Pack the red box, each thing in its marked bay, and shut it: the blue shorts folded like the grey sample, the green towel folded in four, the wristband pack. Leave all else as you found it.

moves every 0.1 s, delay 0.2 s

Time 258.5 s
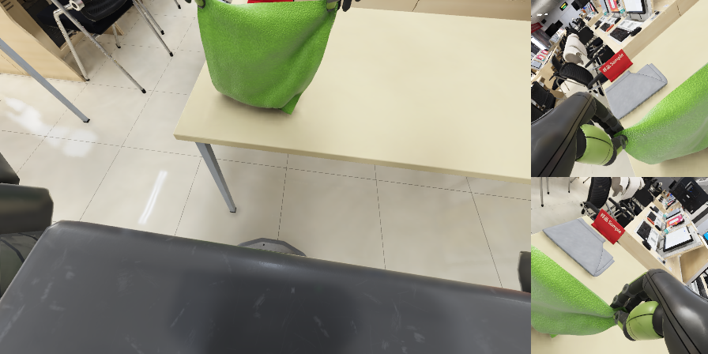C563 R530542351500599512505488599000t514550621i523556626m503555625r487550622l473552610e596520294 L475543358504599514475515404000t515454622i516441626m504442625r487448621l472446609e399531307 E509563

R514471494506501499500 L513471497505500499500
R514471494506500500500 L513471496505499499500
R515471494506500500500 L514470496506499498500
R515471495506501500500 L514470496506500498500e512483501
R514471495507501500500r500499500 L513472497505500499500
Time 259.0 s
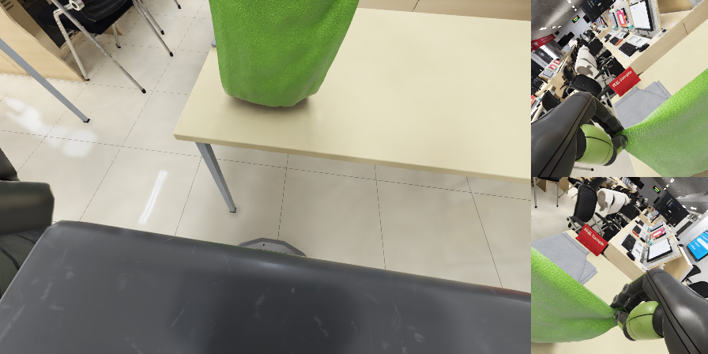C563 R537527349501597523505477597000t514550621i523556626m503555625r487550622l473552610e601515287 L481528357506597523476524406000t515454622i516441626m504442625r487448621l472446609e405523309 E509563

R513474496506500500500i497479490 L512475497504500499500
R511478496505500500500 L511478497504500499500
R508484497 L508484498503499499500
R505490498502500499500 L504489498502499500500
R503494499 L502495498501500500500
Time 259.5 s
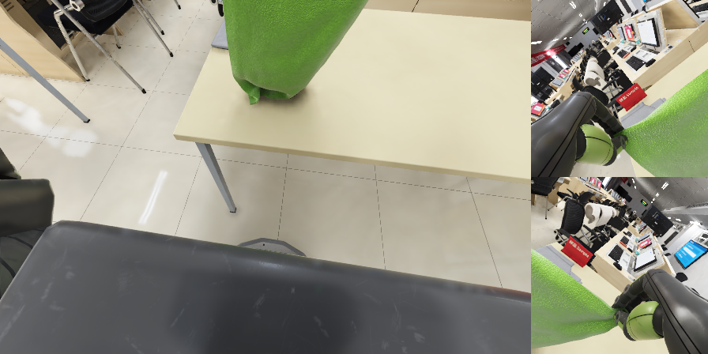C563 R544514348501594533506467594000t513550620i520556625m502555625r487550622l473552610e604512282 L488515357508595531477532408000t515454622i516441626m504442625r487448621l472446609e411516310 E509563

R501497499501500500500 L500498499
hold
hold
hold
hold
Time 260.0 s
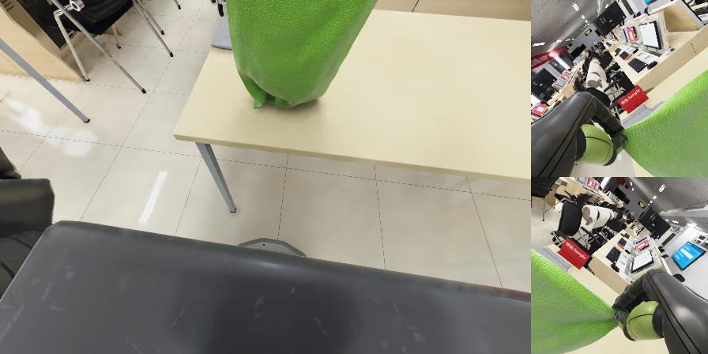C563 R545512348502594534506466594000t513550620i520556625m502555625r487550622l473552610e605511281 L489513356508594532478533408000t515454622i516441626m504442625r487448621l472446609e413514310 E509563

hold
L499500499
hold
hold
L499499499
hold
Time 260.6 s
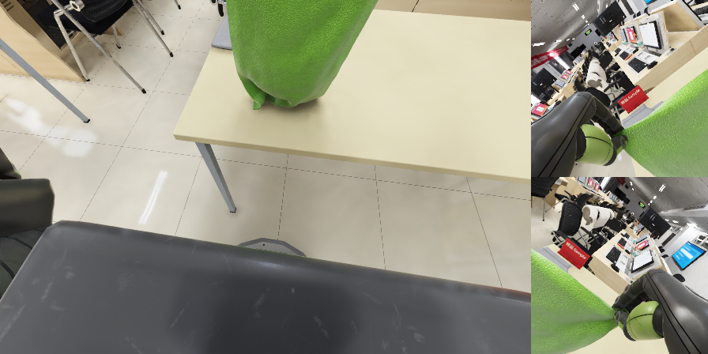C563 R545512348502594534506466594000t513550620i520556625m502555625r487550622l473552610e605511281 L489513356508594532478533408000t515454622i516441626m504442625r487448621l472446609e413514310 E509563

E500499
E495485
E486458
E477429
E471411
